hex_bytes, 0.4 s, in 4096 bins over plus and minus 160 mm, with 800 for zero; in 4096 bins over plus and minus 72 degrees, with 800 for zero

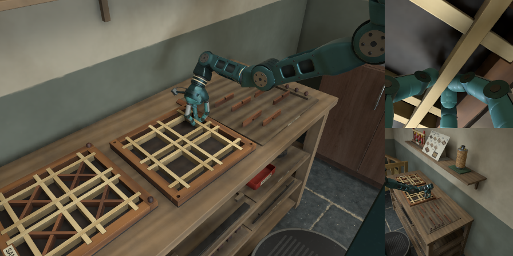R 16 715 1008, 3 100 -9, 72 4 69, 6, tips 0 -22 152, 6 3 150, -6 3 150. Base. Camera 745, 0 60 80, 100 0 0

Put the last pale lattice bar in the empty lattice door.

803800808800800800FFF8006A287E9358B78E96CD8BC8E9800800800
